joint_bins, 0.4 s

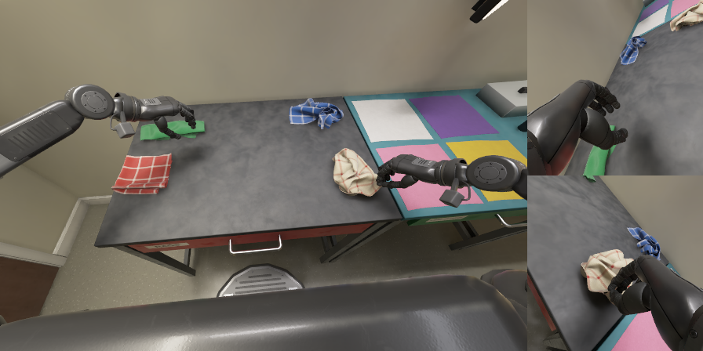R joints 53 100 -81 119 108 -22 -31, 332 -385 911, 6 11 -99, 85 52 10, 0, tips 14 48 120, 21 56 124, 4 55 123, -13 53 121, -28 56 110. L joints 73 58 -78 95 103 -40 -29, 530 193 985, 16 -21 -97, -56 79 -26, 38, tips 15 -21 124, 21 -73 126, 4 -73 126, -13 -74 122, -28 -75 110. Torso joints 332. Base. Head -5 56. Camera 69 -7 1411, 54 -5 -84, -9 -100 0

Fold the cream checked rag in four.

141 129 141 128 153 112 124 0 128 128 128 128 128 128 128 127 128 128 128 128 128 127 128 128 128 128 128 128 128 128 101 128 128 128 128 128 128 128 128 128 128 128 128 128 128 128 128 128 128 128 128 128
